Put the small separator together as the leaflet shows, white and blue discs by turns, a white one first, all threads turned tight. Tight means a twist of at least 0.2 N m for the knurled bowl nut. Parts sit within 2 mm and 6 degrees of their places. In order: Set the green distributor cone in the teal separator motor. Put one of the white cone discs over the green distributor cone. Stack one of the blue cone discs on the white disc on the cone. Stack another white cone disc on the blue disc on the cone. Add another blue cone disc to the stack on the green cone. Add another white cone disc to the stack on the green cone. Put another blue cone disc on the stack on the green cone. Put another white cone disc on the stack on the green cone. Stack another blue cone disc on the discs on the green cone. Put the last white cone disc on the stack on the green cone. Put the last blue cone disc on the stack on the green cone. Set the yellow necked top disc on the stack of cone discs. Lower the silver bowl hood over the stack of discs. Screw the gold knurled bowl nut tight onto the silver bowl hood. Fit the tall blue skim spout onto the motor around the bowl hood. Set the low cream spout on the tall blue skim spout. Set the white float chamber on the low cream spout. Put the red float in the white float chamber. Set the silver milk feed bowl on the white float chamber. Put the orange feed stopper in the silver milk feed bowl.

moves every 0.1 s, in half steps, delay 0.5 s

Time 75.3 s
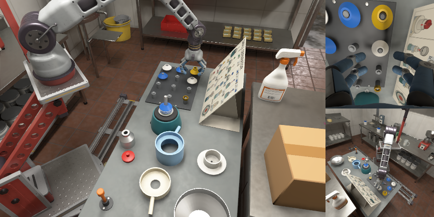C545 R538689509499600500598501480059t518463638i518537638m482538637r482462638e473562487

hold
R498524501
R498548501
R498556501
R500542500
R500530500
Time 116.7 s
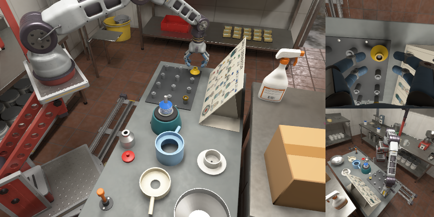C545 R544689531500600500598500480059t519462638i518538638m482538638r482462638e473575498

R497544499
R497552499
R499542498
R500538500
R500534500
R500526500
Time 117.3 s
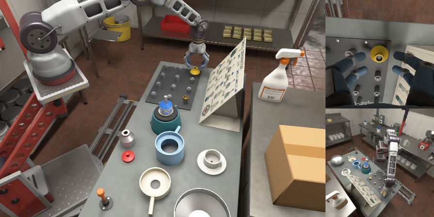C545 R544693531500600500598500480059t519462638i518538638m482538638r482462638e473578498

R500518500
R500508500
hold
R500500500
hold
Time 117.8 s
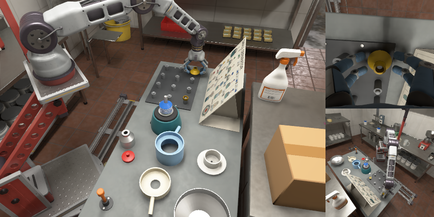C545 R544703531500600500598500480059t519462638i518538638m482538638r482462638e475585499

Rt500502498i500498498m500498498r500502498
Rt500505493i500495493m500495493r500505493
Ri500495493r500505493
Ri500495495m500496495r500504495
Rt500501498i500495498m500495498r500505498
Ri500495500
Rt500502500i500495500m500495500r500505500
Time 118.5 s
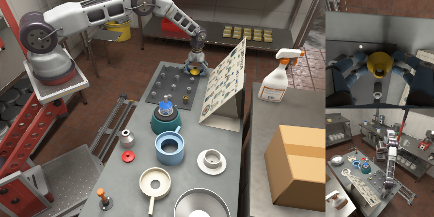C545 R544704531500600500598500480054t519465635i518535635m482535635r482465635e475586499

Rt500503500i500498500m500495500r500500501
Rt500504500i500501500m500499500r500499500
Rm500501500
Ri500498500m500499500r500502499
Rt500503499i500494498m500494498r500506498
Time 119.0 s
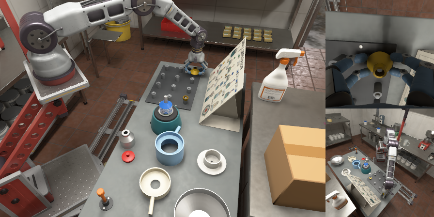C545 R544704531500600500598500480044t519468630i518528631m482529631r482471631e475586499

Rt500504499i500493498m500492498r500507498
R500496500
R500488500m500495499
R500466500
R499446498
R495430487
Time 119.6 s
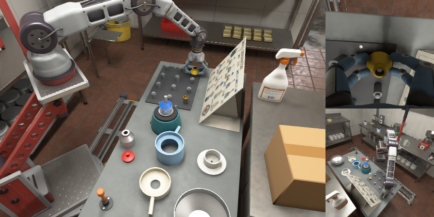C545 R544704531500600500598500480039t519472630i518527630m482526630r482472630e475586499

R488422470
R476428443
R465442421
R460452408
R458456405
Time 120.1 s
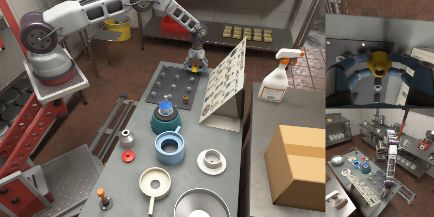C545 R544696531500600500598500480039t519472631i518527630m482526630r482472630e473577498

R457460401
R455460402
R455458402
R455458402
R457460401
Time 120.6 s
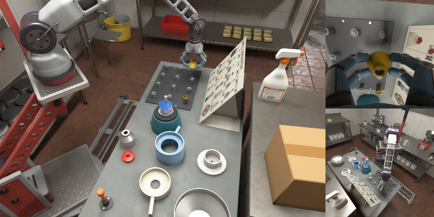C545 R536680513500600500598500480039t519472631i518527630m482526630r482472630e469553487

R458460403
R458458403
R456458403
R457460401
R457460401
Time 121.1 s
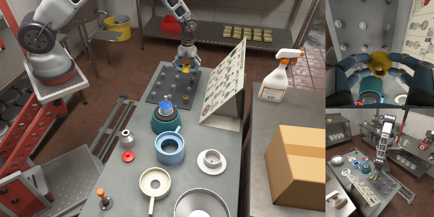C545 R524669487500600500598500480039t519472631i518527630m482526630r482472630e462535471

R457460401
R456462403
R457474407
R462492414
R471520432
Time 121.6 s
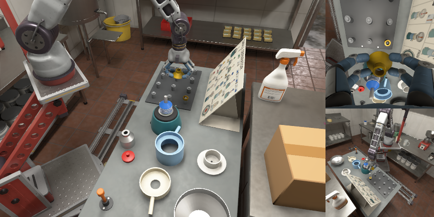C545 R513658461500600501598500480039t519472631i518527630m482526630r482472630e452522456

R479542452
R488544475
R493530488
hold
hold
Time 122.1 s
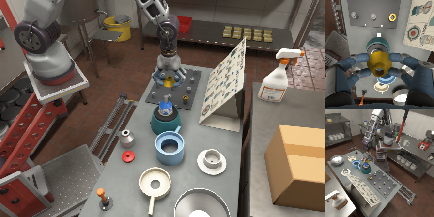C545 R502652436500600501598500480039t519472631i518527630m482526630r482472630e445516444

hold
R502522499
R502542499
R500544500
R498530501
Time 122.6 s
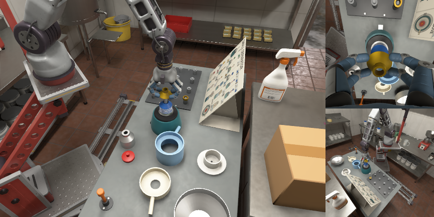C545 R500660431500600500598500480039t519472631i518527630m482526630r482472630e448519441

R500532500
R500538500
R500532500
R500518500
hold
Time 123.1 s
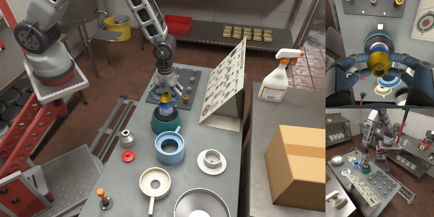C545 R500667431500600500598500480039t519472631i518527630m482526630r482472630e453524440

hold
hold
Rt500502500i500496500m500496500r500503501
Rt500498505i500505508m500505508r500495508
Rt500483514i500523516m500523516r500477516
